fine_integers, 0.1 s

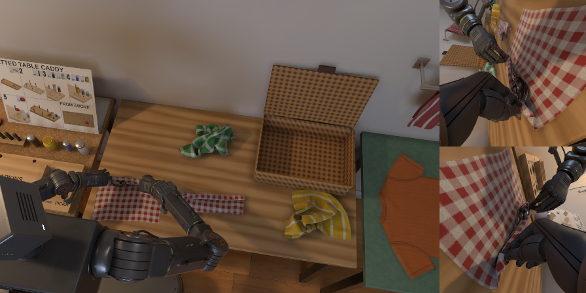R 431 -87 27, 50 0 -87, -2 100 -1, 0, tips 11 38 105, 19 42 105, 4 44 107, -10 38 102, -23 40 92. L 423 99 38, 50 0 -87, -12 99 -7, 0, tips 11 -36 104, 18 -43 106, 4 -44 107, -11 -39 103, -23 -40 92. Base. Camera -51 -435 1420, 45 6 -89, 15 -99 1
43078,-8663,2676,-297,26201,-14,0,1109,3823,10481,1890,4160,10539,388,4428,10714,-1021,3813,10176,-2277,4002,9199,42345,9880,3821,-1883,26116,-488,0,1091,-3627,10443,1802,-4277,10568,354,-4398,10656,-1100,-3850,10254,-2348,-3978,9153,0,0,0

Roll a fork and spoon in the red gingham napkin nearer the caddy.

42977,-8681,2593,-299,26179,-13,0,1706,7033,8783,1514,2315,9621,449,3162,10030,-1016,3883,10212,-2283,3996,9199,42258,9864,3748,-1882,26102,-486,0,1655,-6612,8788,1575,-2432,9655,414,-3241,10030,-1099,-3889,10214,-2333,-4039,9151,-8,-10,0
